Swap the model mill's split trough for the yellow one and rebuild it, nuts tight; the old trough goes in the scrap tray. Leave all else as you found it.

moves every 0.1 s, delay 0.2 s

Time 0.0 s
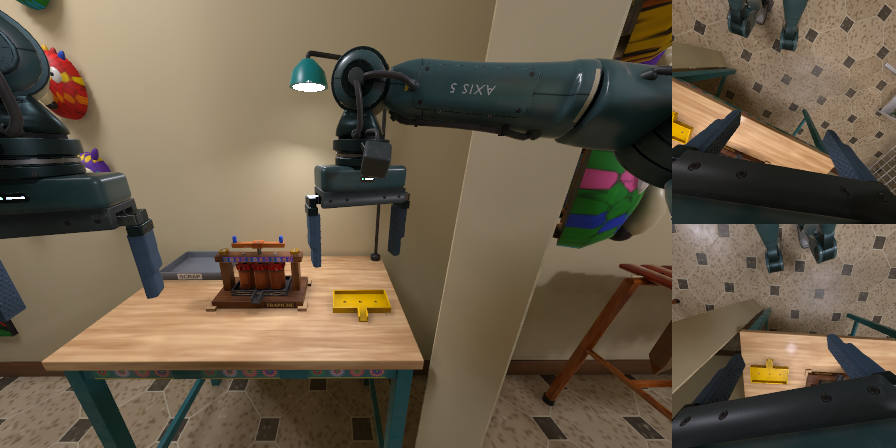C519 R507539323500600500404500471110e577497299 L434540299499600500404500471110e390498239 E483519

hold
B501501499
B503504497
B506507495
B509511492
B512514489
B515518486
B518521484
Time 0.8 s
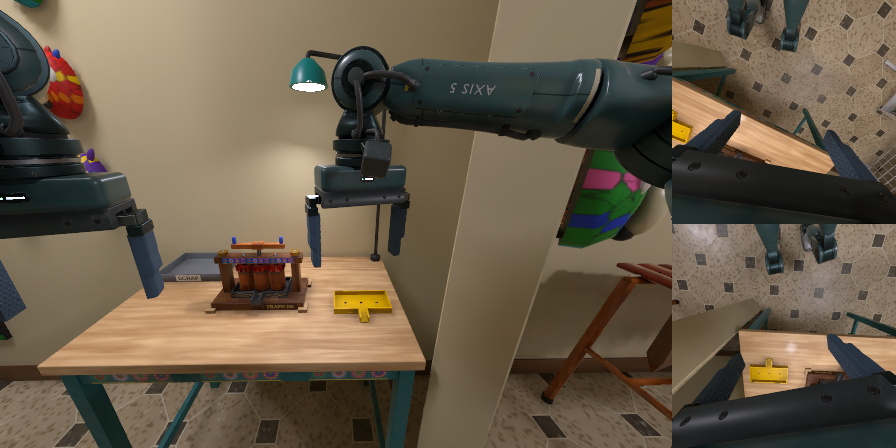C519 R507539323499600500404500471110e576497299 L434540299499600500404499471110e389498240 E483519

B521524481
B523526479
B525529477
B527531476
B529533474
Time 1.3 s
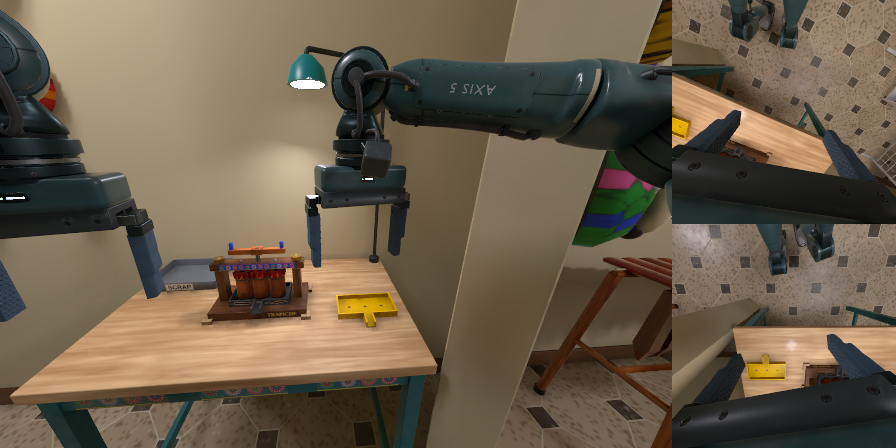C519 R507539323500600500404500471110e576497299 L434540299499600500404500471110e388498240 E483519

B531535473
B532536472
B532537471
B532537470
B533538470
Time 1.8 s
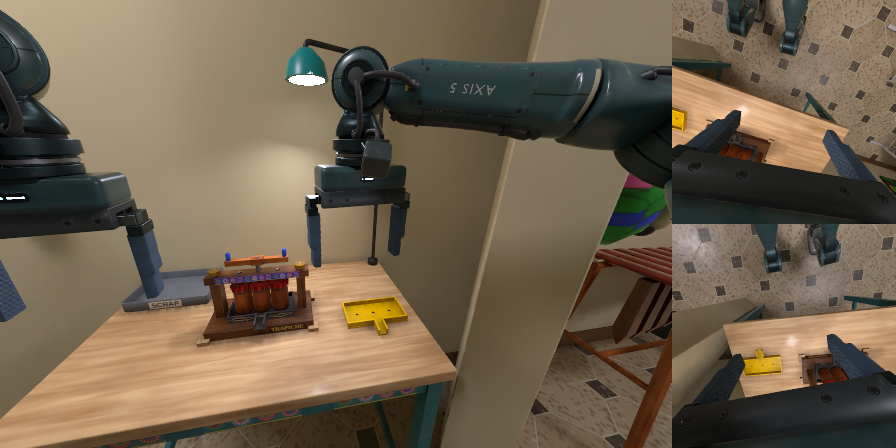C519 R507539323500600500404500471110e576497299 L434540299499600500404500471110e388498241 E483519

B534538470
B533537471
B532536471
B531535472
B530534473
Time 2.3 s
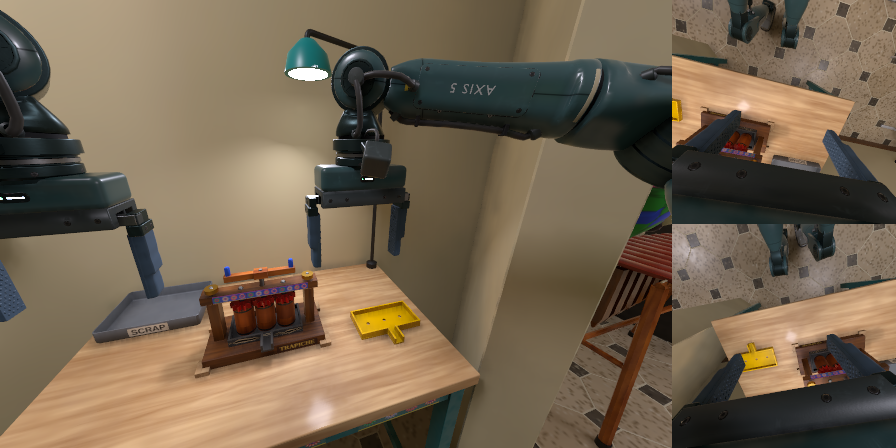C519 R507539323500600500404500471110e576497299 L434540299500600500404500471110e388498241 E483519

B528533475
B526531476
B524528478
B523526480
B520523482
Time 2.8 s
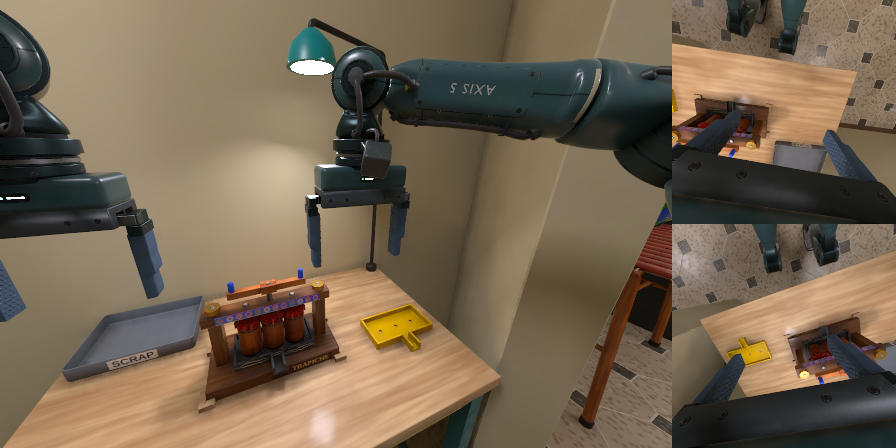C519 R507539323500600500404500471110e576497299 L434540299500600500404500471110e389498240 E483519

B517520484
B514517487
B512514489
B509510492
B506506495
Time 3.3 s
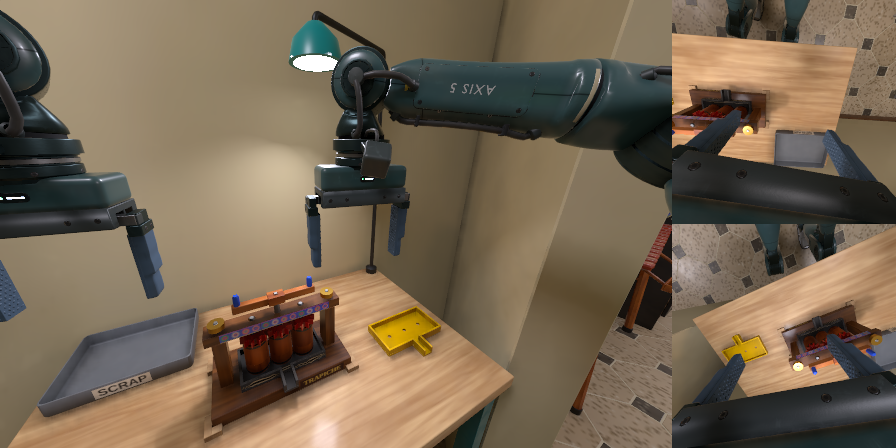C519 R507539323500600500404500471110e577497299 L434540299500600500404500471110e389498239 E483519

hold
hold
hold
hold
hold
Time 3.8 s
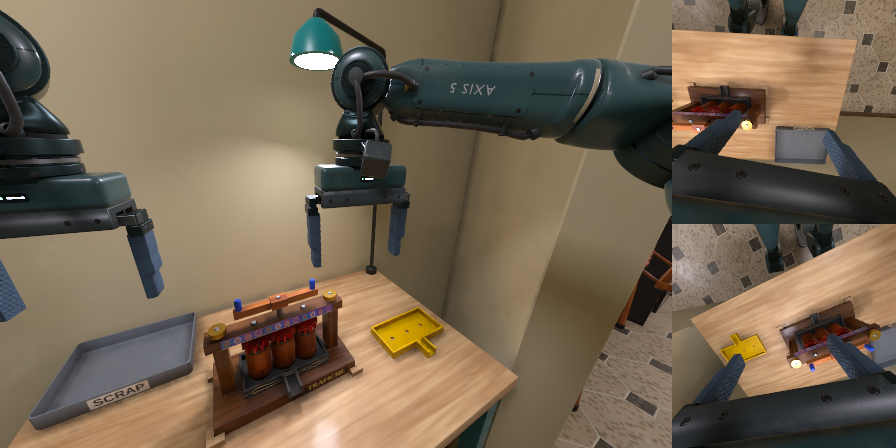C519 R507539323500600500404500471110e577497299 L434540299499600500404500471110e390498239 E483519

E503505
E515526
E532555
E545578
E547581
E536562
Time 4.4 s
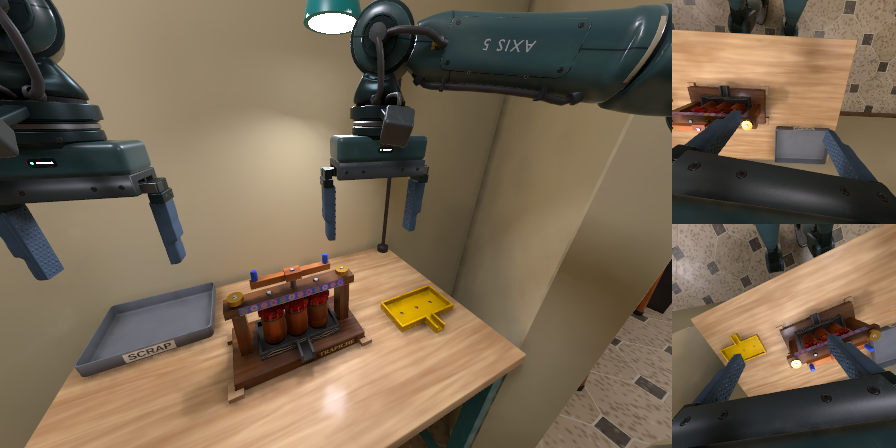C530 R517534322500600500402500482110e584493291 L443536306500600500402500481110e392494251 E489529

hold
hold
hold
hold
hold
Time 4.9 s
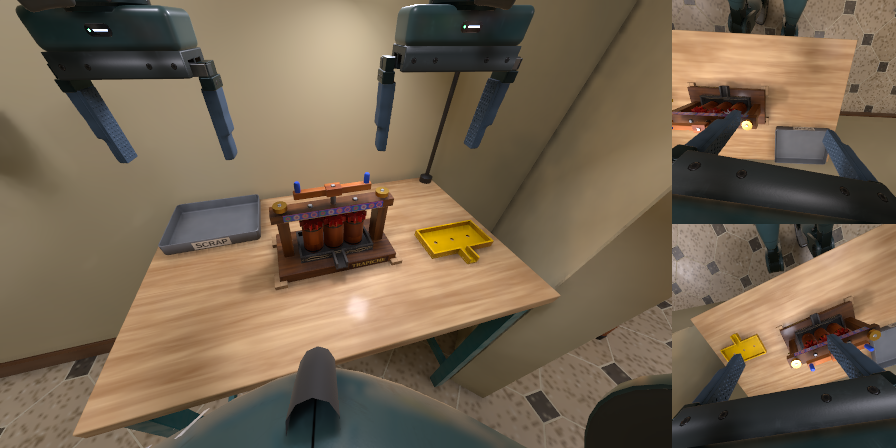C542 R529530321500600500400500494110e592488281 L453531314500600500400500494110e396489265 E496542

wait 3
R502499500500501500500
R505498501501502500500
R508497501501504499500
R511496501502505499500e504496491
R514495501502507499500e506495488
R518494501503509499500e508495486
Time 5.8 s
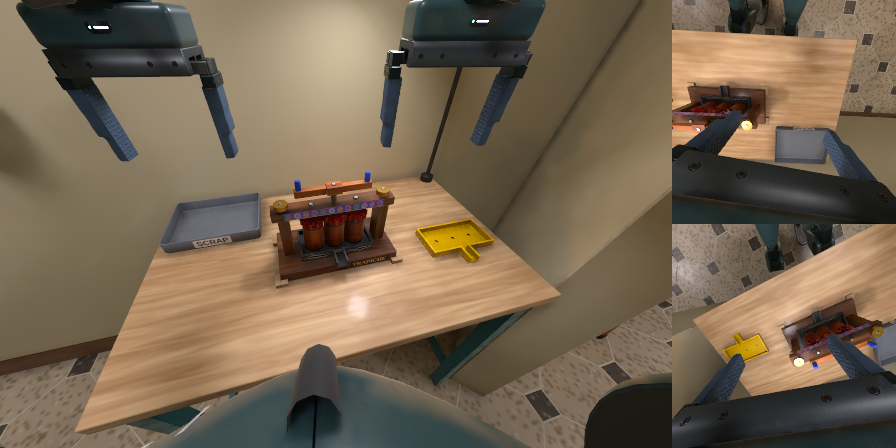C542 R532529321501600502400501498110e593487279 L453531314500600500400500494110e396489265 E496542

R521493501503510499500e510496485
R524492500503511499500e511496482
R527491499503512499500e512496480
R528490498504513500500e513497478
R531490497504515501500e515499476
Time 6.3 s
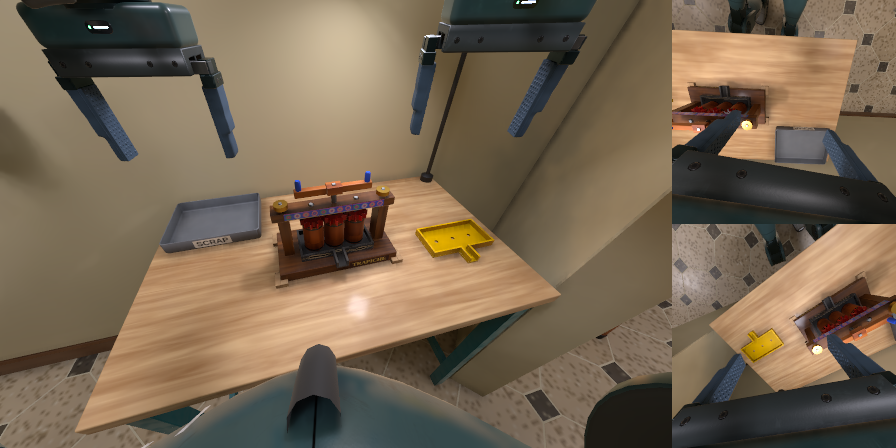C542 R543525321503600507401502517110e599485270 L453531314500600500400500494110e396489265 E496542

R533491495504516501500e515500474
R535492493503517502500e516502473
R536493491503517503500e517504472
R536494489503518503500e517507471
R536496488503518504500e517509471
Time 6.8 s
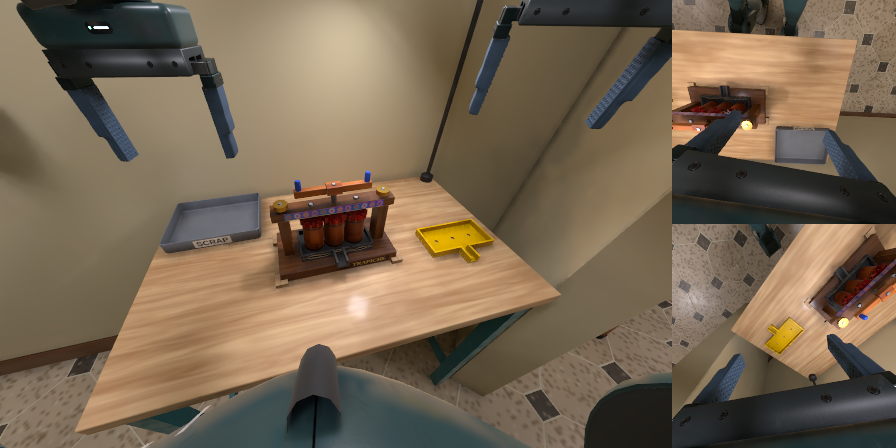C542 R561520319503599513411497545110e608486256 L453531314500600500400500494110e396489265 E496542

R535499486502518506500e518512470
R534501485502518507500e518515472
R532504485501518508500e518519473
R529507485501517509500e517522475
R525510485500516509500e516524478
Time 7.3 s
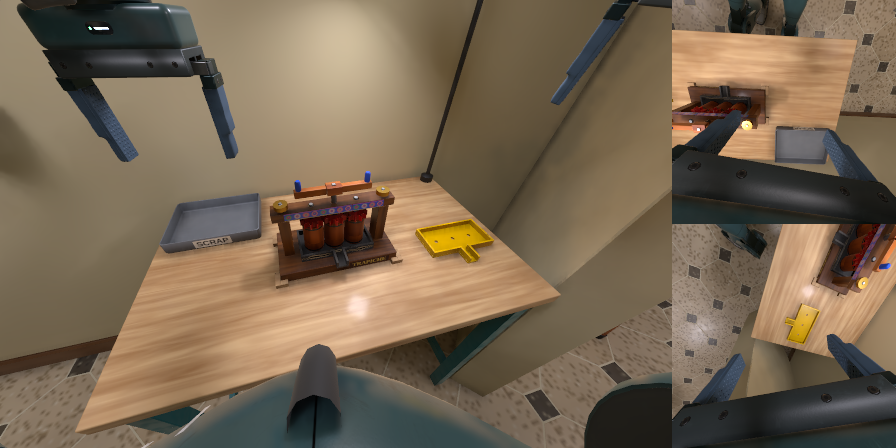C542 R580519311496598517432485572110e618494240 L453531314500600500400500494110e396489265 E496542

R521513485499514510500e516527481
R517516487499513511500e515529484
R513518489498512511500e514530488
R507518491497510512500e513531493
R502519493496509512500e511530497
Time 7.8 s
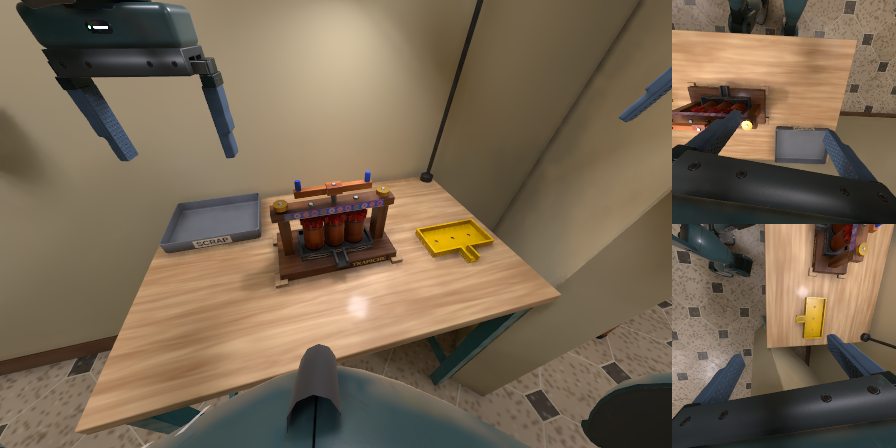C542 R592526304482596520459474587110e627509230 L453531314500600500400500494110e396489265 E496542

R498520495496507511500e510531501
R493519497496505510500e509531506
R488518499495503509500e507528512
R485516501495502508500e506527514
R482514501495501507500e504523517
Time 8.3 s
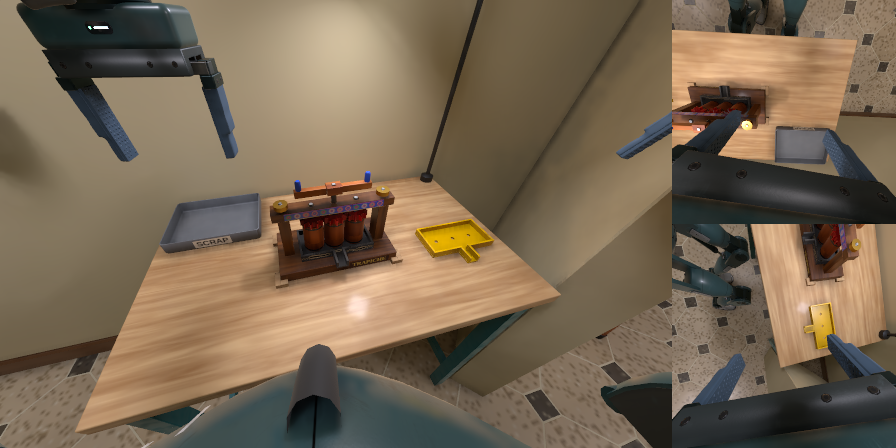C542 R591537301464592517477474594110e632526232 L453531314500600500400500494110e396489265 E496542

R479512502495499505500e503520522
R476510502495498504500e502517524
R475508502495498502500e500514524
R475506500496497501500e498509525
R475505500496497499500e497507526
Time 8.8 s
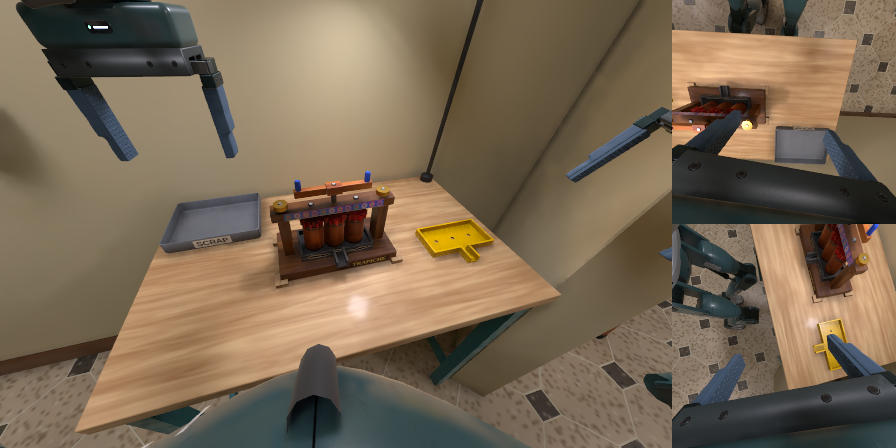C542 R580543302455589508479481596110e633536243 L453531314500600500400500494110e396489265 E496542

R477503500496497497500e496500525 Le499499500
R478502499497497496500e494496523
R476500497497497495500e494492524
R478500497497498493500e493489523
R483501497498498493500e493489520
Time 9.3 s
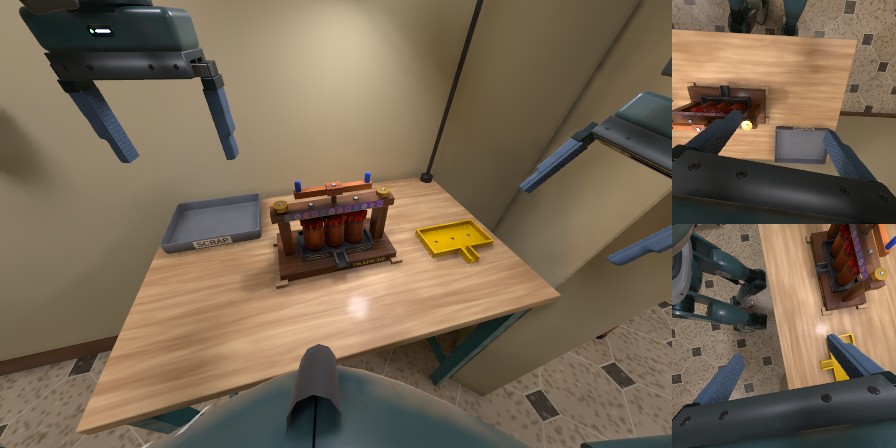C542 R567546302458591499473488595110e631537257 L453531314500600500400500494110e396489266 E496542

R486501496499499492500e493486516
R487500496499499492500e494484513
R489500496500500492500e493484512
R491500496500501491500e493485512
R494500496501501491500e493484509
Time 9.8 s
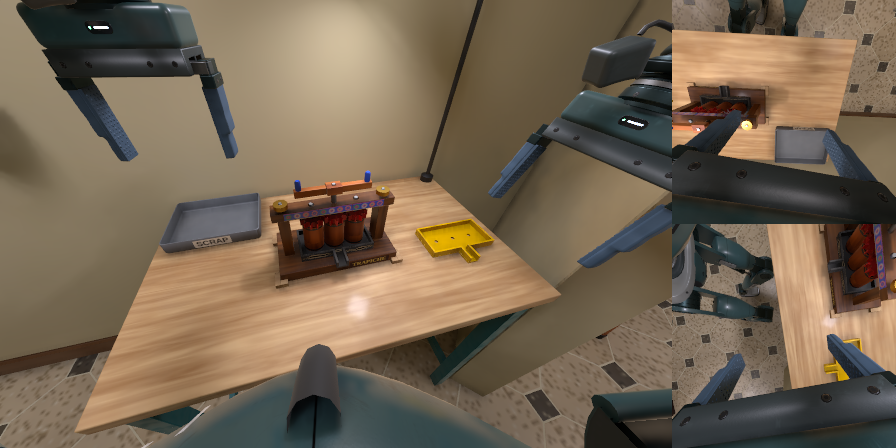C542 R558546300472596495469496595110e627529265 L453531314499600500400500494110e396489265 E496542

R495500497501501492500e494484506
R496500497501501493500e494484504
R497500497501502493500e494486504
R499499498501502493500e494486503
R499499498501502494500
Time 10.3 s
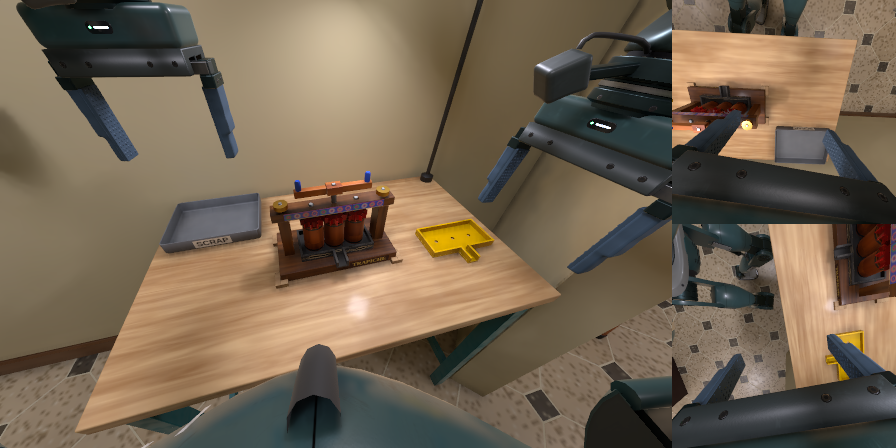C542 R555546298488599497471499596110e624520269 L453531314500600500400500494110e396489265 E496542

R500500498501502495500e496490501
R500500499501501496500
R500500499501501496500e497490499
R500500499
R500499499500501499500
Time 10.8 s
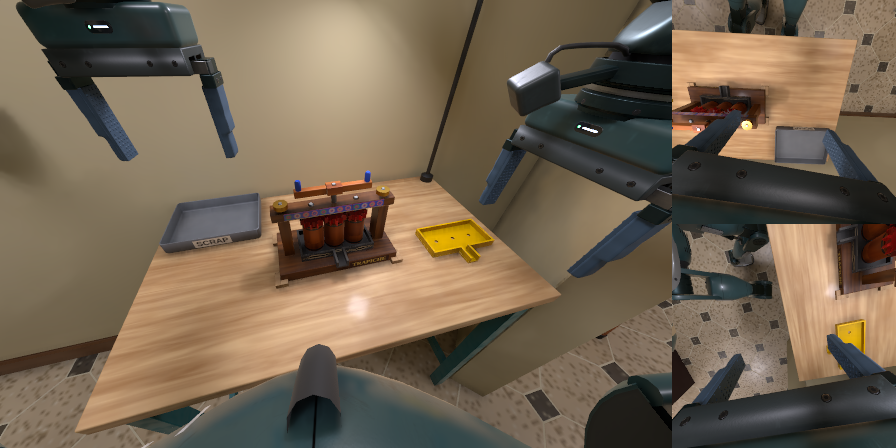C542 R555546297498600500474500597110e621514270 L453531314500600500400500494110e396489265 E496542

R501500500500501499500
hold
R500500500
hold
hold
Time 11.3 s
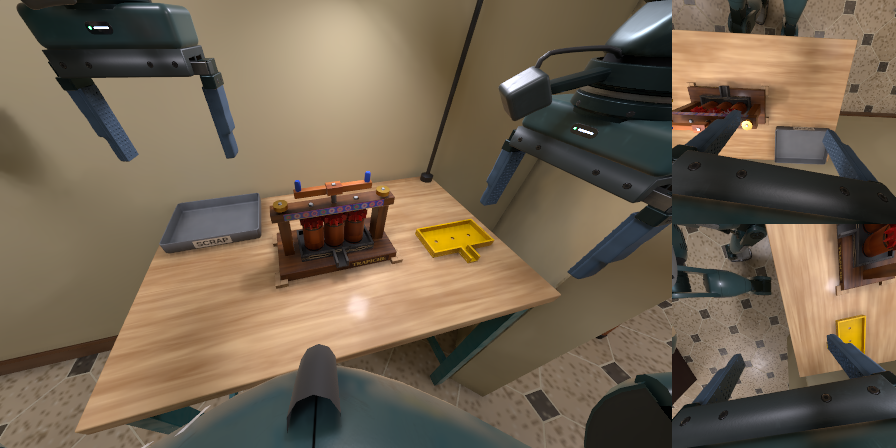C542 R555546297500600500476500597110e621514270 L453531314500600500400500494110e396489265 E496542

R494501505500500500460 L498503500500495500500
R487502511500500500460 L496508500500488500500
R477503520500500500460 L493514500500479500500
R470503527500500500460 L492517500500473500500e495501493
R465505531500500500460e470484529 L490521500500467500500e494500491
R462505533500500501465 L488524500500462500500
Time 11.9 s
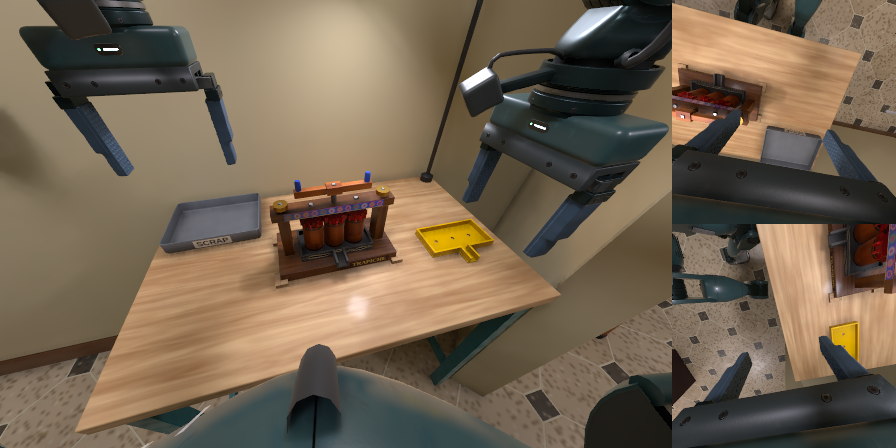C542 R546546305500600500476500597081e614509278 L450536314499600500406499466110e394489264 E496542

R461505534 L487526499500459500500e488510497
R462505535 L487526499500458499500e486513498
R462505534501500500500 L487526500500458499500e486515500
R461505534 L487526500500458500500e488513499
R461505534 L488525500500461500500e488515500
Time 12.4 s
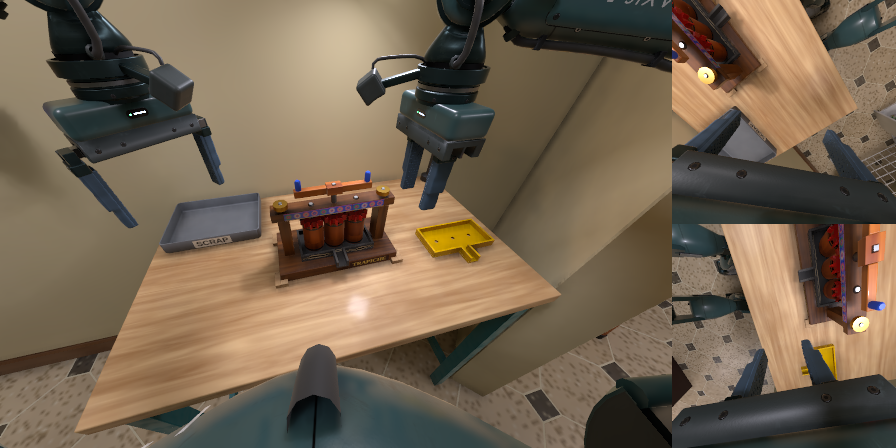C542 R525549323500600499476501597046e594504294 L443550314500600500455500411110e388495262 E496542

R462505535 L489523499500464500500e490514500
R462505535 L491519499500470500500e490515501
R463506533 L493514500499477500500e492513501
R469509527 L495510500500484500500
R478512520 L497506500500490500500
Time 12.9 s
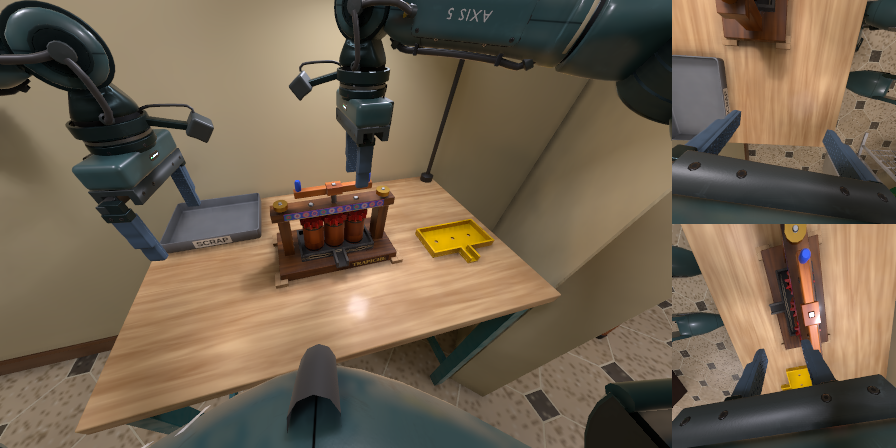C542 R504552341500600499476501597046e569505305 L438561313500600500515500401110e383502262 E496542

R489512511 L499502500500495500500
R497511504
R500507500
hold
hold
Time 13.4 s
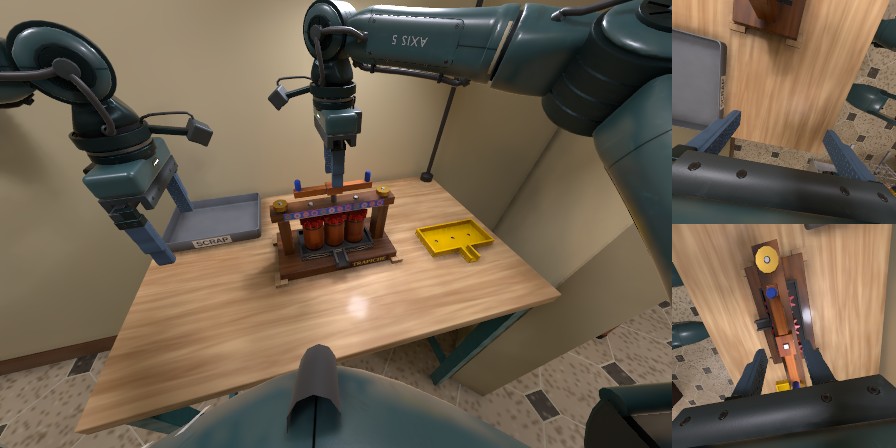C542 R498558347500600500476500597046e562509307 L437563313500600500524500403110e382503262 E496542

hold
R500504501
R500509502
R500513502
R500513502
R500511501
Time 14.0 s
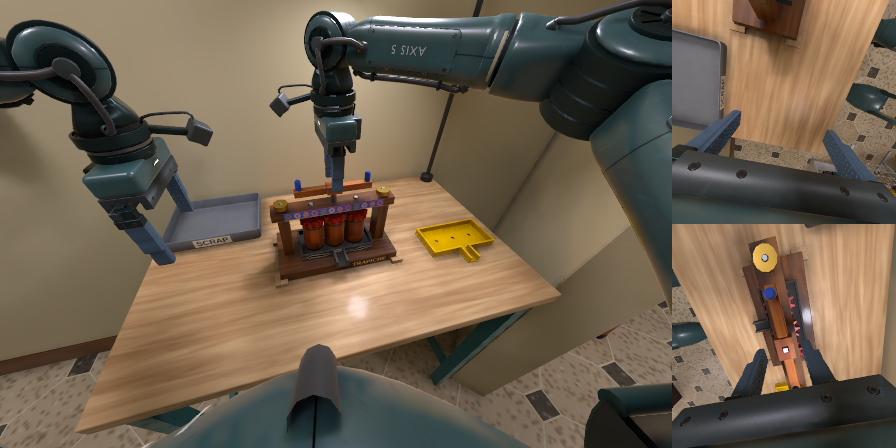C542 R498561347500600500476500597046e562510308 L437563313500600500524500403110e382503262 E496542

R500508500
R500504500
hold
hold
R500500500500500500470
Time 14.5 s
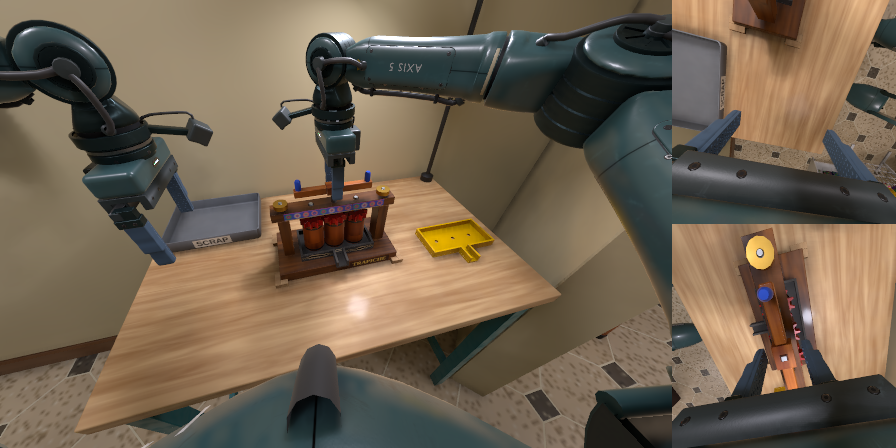C542 R498565348500600500476500597046e563512309 L437563313500600500524500403110e382503262 E496542

hold
hold
hold
hold
hold
hold
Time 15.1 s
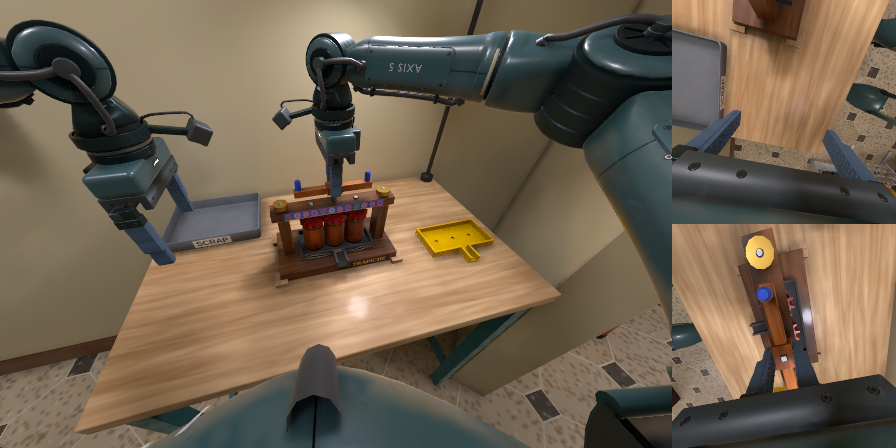C542 R498565348500600500476500597023e563512309 L437563313500600500524500403110e382503262 E496542

hold
R500492500500500500490 L504500503500505500460
R501484500 L509499507500512500460
R505478498 L515498512500520500460
R512480496 L520497516500527500460
R527493492 L524496520500533500460e521495525
R540509488 L528496523500538500462e524496527
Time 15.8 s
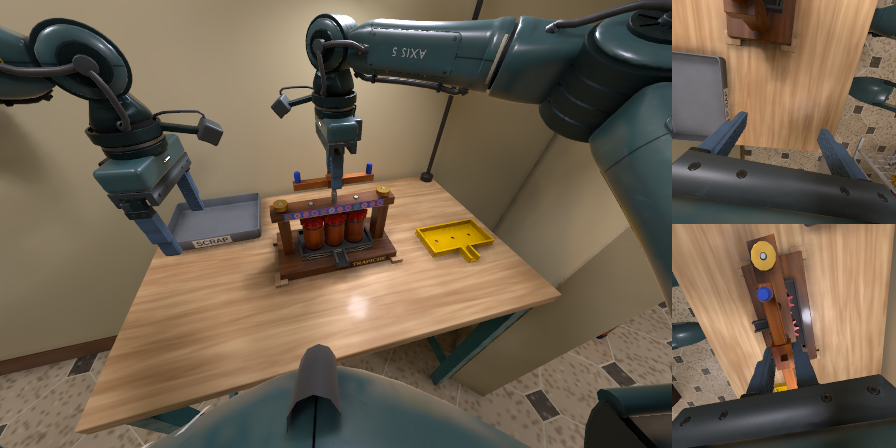C542 R500558347500600500476500597023e565508307 L442562317500600500502500400085e387502268 E496542

R546516486 L531495525501540500500e526500528
R546517485e547505486 L531496525501541500500e527503528
R546517485e545506483 L529496525500541500500e527504526
R546516485e543509481 L528496524500540500500e527505524
R547517485e542512479 L526497522500536500500e525506521
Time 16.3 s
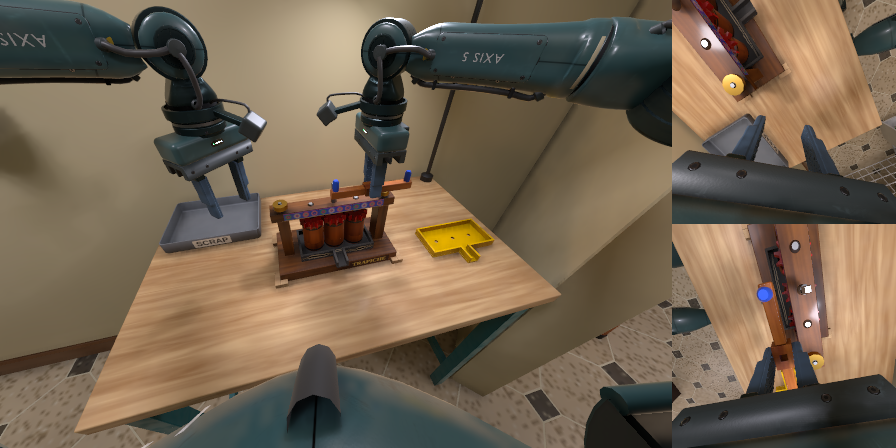C542 R522563340500600500476499597023e589511301 L458560330500600500435499424043e401502283 E496542

R546517485e540513477 L523499519501531499500e522506517
R545518486e538515475 L517503514501524499500
R545518486e535516473 L512507510500517500500
R544521486e533517471 L506509505500509500500
R542524486e530520471 L502509502
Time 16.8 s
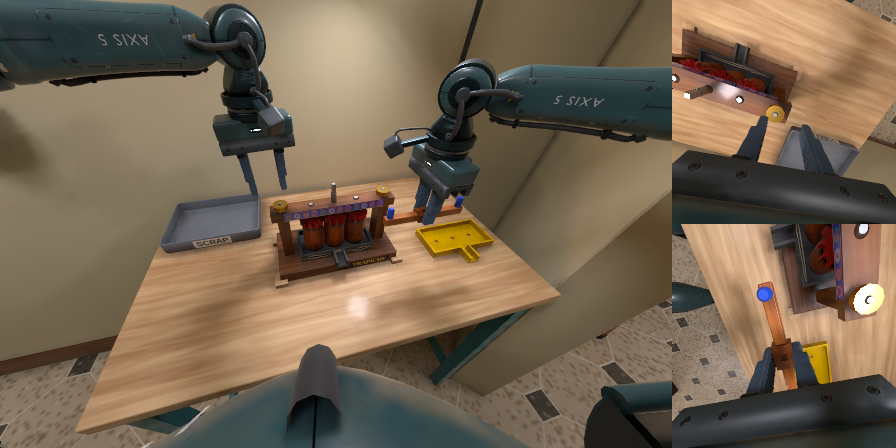C542 R547573332500600500476500597023e611519287 L470560340500600500404500472043e412505292 E496542

R540529487e526521472 L499506500
R538532488500500500500e522520472
R535534489e519518472
R533535490
R526532492
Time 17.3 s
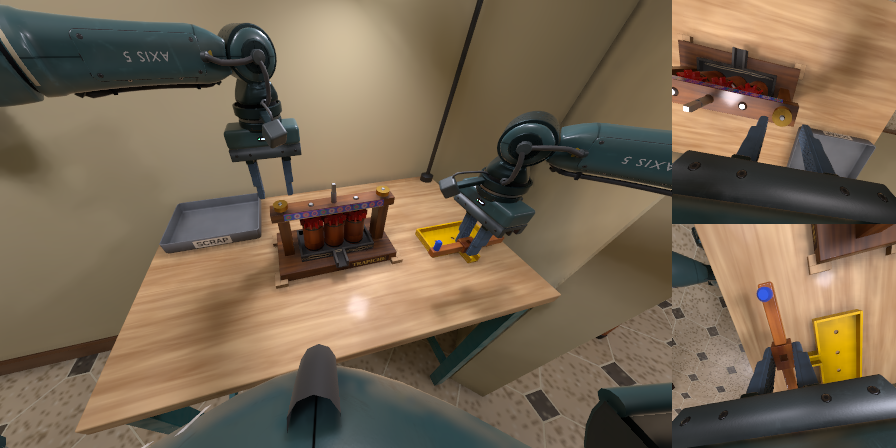C542 R569588325500600500476500597023e625529272 L471563341500600500403500477043e412507293 E496542

R516527494
R508520497 L500500500
R503514499
hold
hold
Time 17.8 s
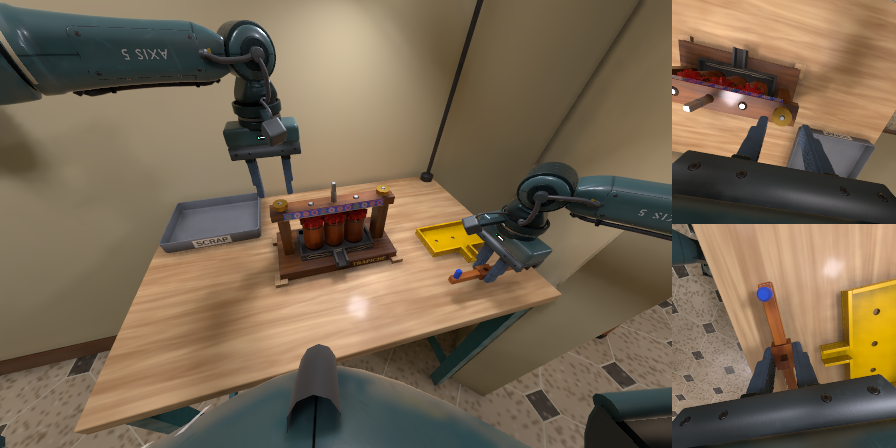C542 R579603322500600500476500597023e628534266 L471563341500600500403500476043e412506293 E496542

hold
hold
R499500500
R500502500
R500504500
R500505500
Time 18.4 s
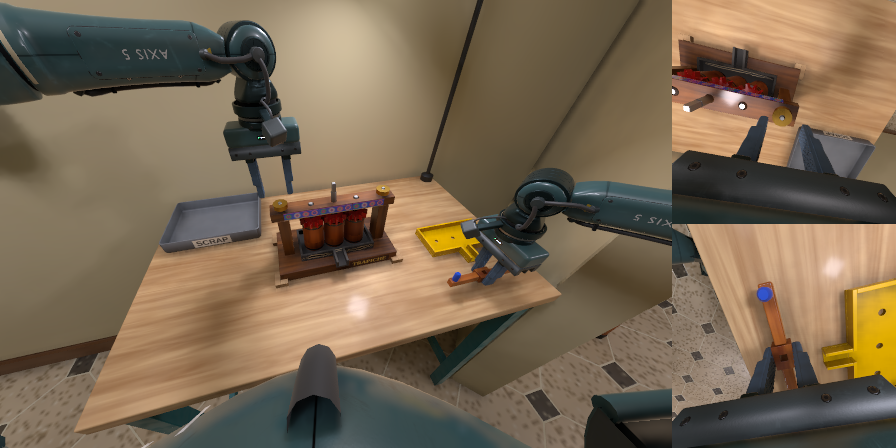C542 R579604322500600500476500597023e628535266 L471563341500600500403500476043e412506293 E496542

R500505500
R500505500
R500505501
R500505501
R500505500
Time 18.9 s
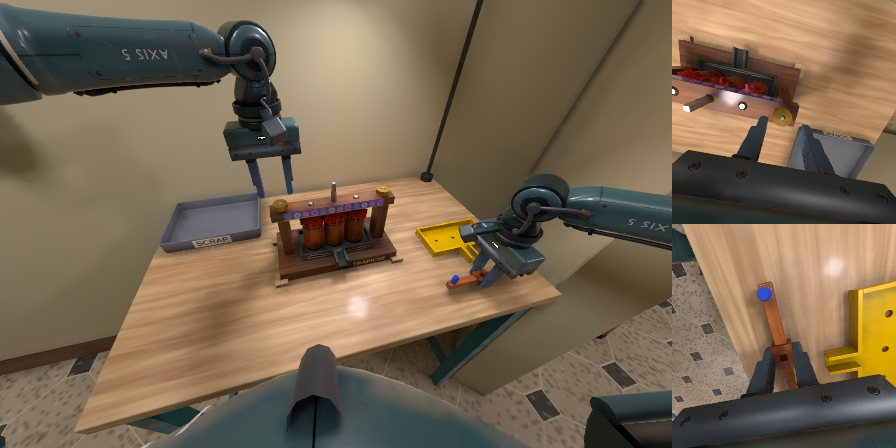C542 R579607322500600500476500597023e628535267 L471563341500600500403500476043e412506293 E496542

R500505500
R500505500
R500505500
R500505500
R500505500
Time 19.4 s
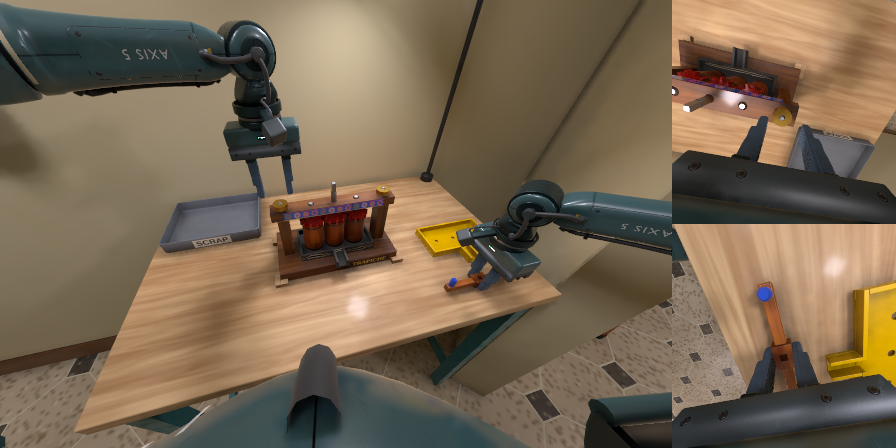C542 R579609322500600500476500597023e627536267 L471563341500600500403500476043e412506293 E496542

R500500500
hold
hold
hold
hold
hold
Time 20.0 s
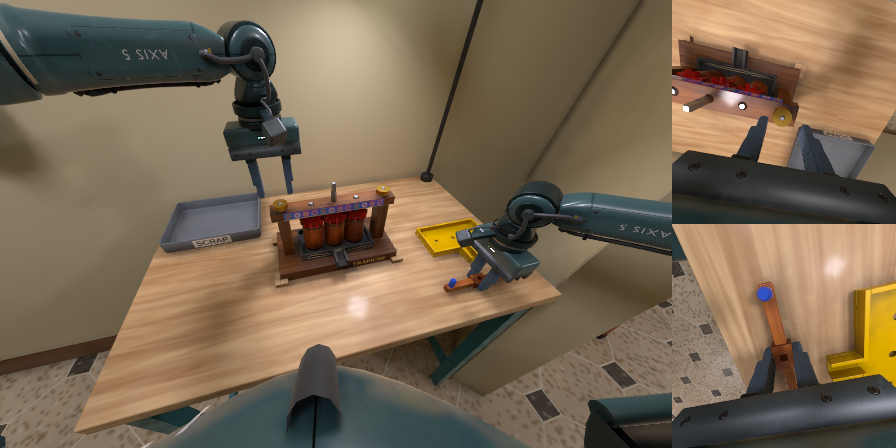C542 R579609322500600500476500597023e627536267 L471563341500600500403500476043e412506293 E496542

R500500500500500500514
hold
hold
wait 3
R500492499
R500483500
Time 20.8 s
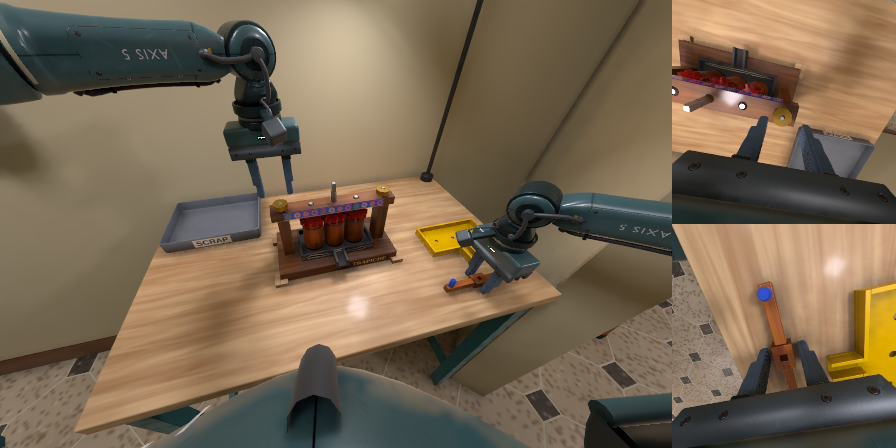C542 R579609322500600500476500597037e627536267 L471563341500600500403500476043e412506293 E496542

R499474501500501500500
R498468502500504500505
R492471504500514500500
R486478508499524500500
R479481513499534500500e488486522
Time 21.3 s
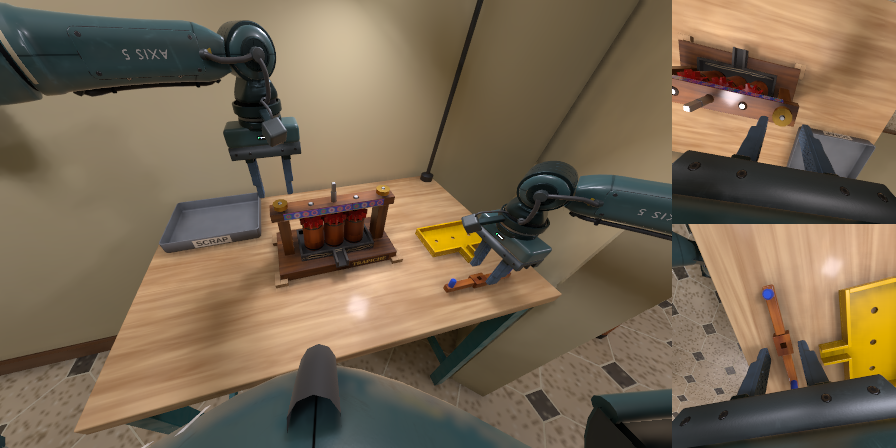C542 R578597323500600501481499598042e627533267 L471563341500600500403500476043e412506293 E496542

R475481516500542500500e485485525
R473481516500546500500e483484525
R473481516500547500500e482484524
R472480517500548500500e480484524
R472480517500547500500e478484523
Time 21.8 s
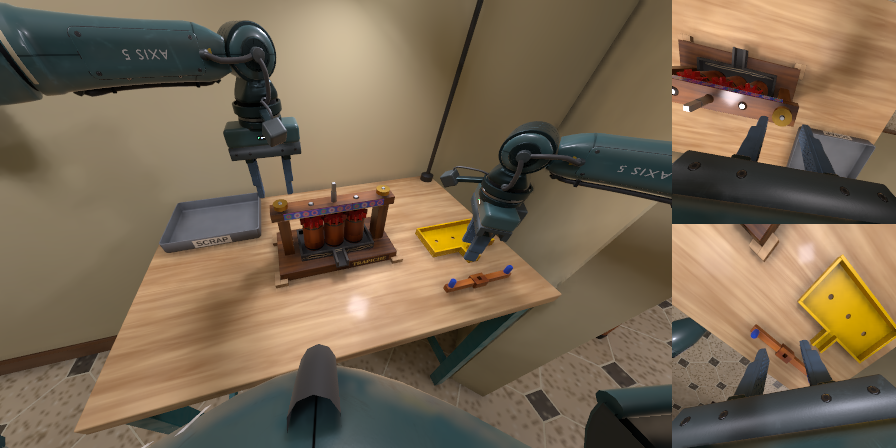C542 R566586330500600500550500586042e619525279 L471563341500600500403500476043e412506293 E496542

R473481517500547500500e477483521
R473481517500548500500
R472481516500547500500
R472481516500547500500
R473480517500548499500
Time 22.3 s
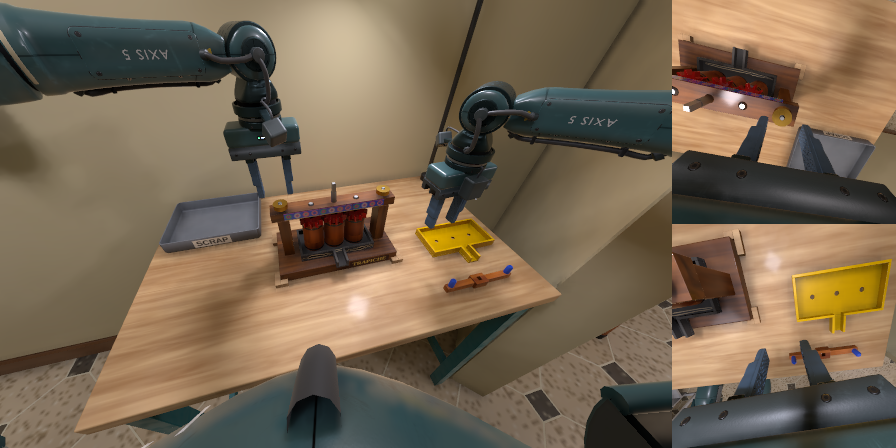C542 R551576339500600500599500515042e606517291 L471563341500600500403500476043e412506293 E496542

R473480517500548499500e469481514
R472481517500547500500
R472481517501546500500
R475482516501544500500
R478485513500539500500
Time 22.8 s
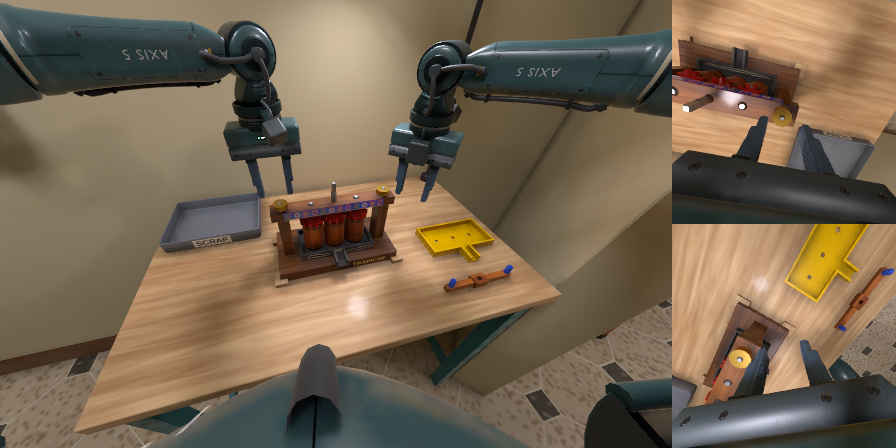C542 R535565348500600500574500432042e590508299 L471563341500600500403500476043e412506293 E496542

R483493510500530500500
R488501507500521500500
R494507504500511500500
R498509501
R500507500
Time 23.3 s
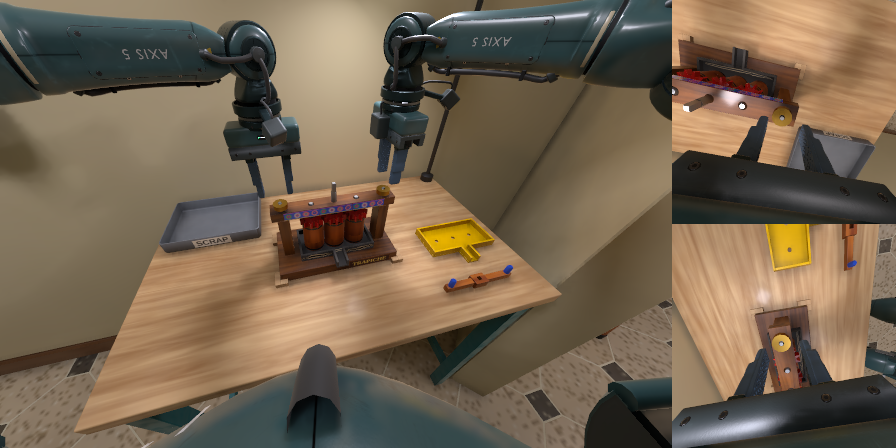C542 R526560354500600500525500403042e580505302 L471563341500600500403500476043e412506293 E496542

hold
hold
hold
R500504501 L501505500
R500509501 L502510499
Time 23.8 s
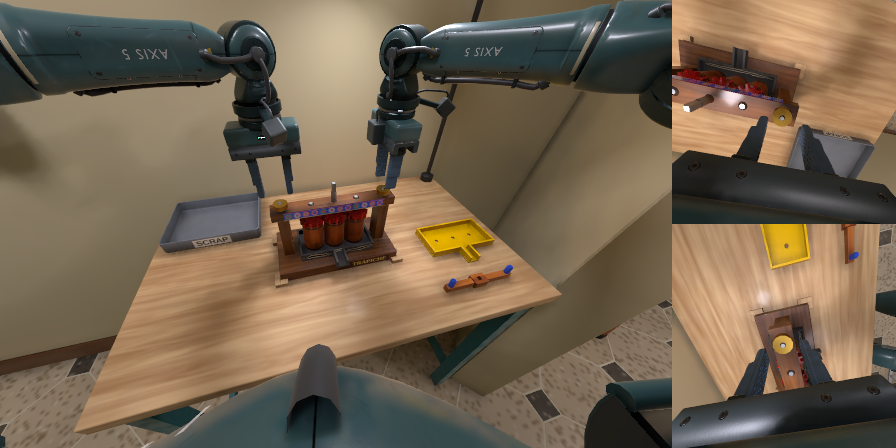C542 R526563354500600500524500403042e580506302 L471563341500600500403500476043e412506293 E496542

R500513501 L502515499
R500514500 L501516500
R500512500 L500513500
R500508500 L500509500
R500504500
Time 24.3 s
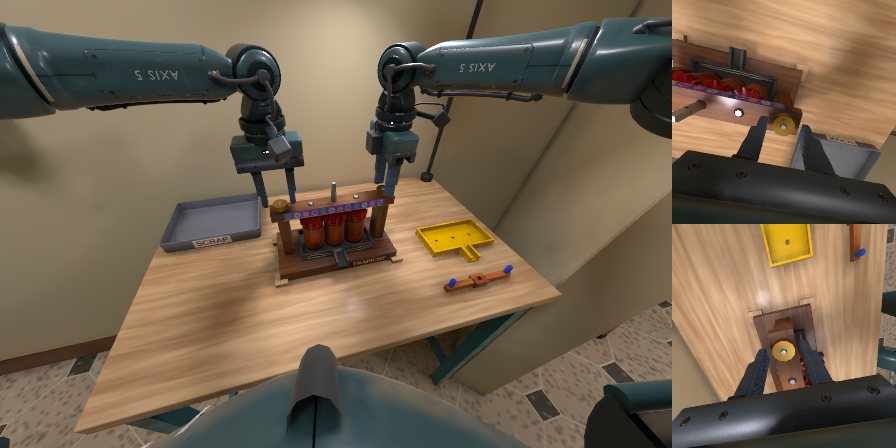C542 R526569354500600500524500403042e580508303 L472570340500600500403500476043e412509294 E496542

L500501500
hold
R500500500500500500479 L500500500500500500479
hold
hold
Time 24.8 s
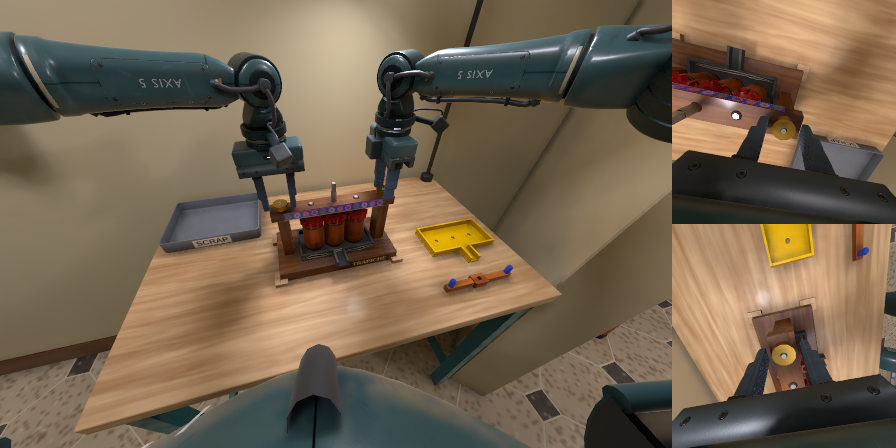C542 R526570354500600500524500403041e580509303 L472571340500600500403500476038e412510294 E496542

hold
hold
hold
L500500500500500500490
R500500499500500500490
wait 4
R500500499500477500500e500501501 L500500500500477500500
R500500499500453500500 L500500500500453500500
R500500499500443501500 L500500500500443500500e505488496
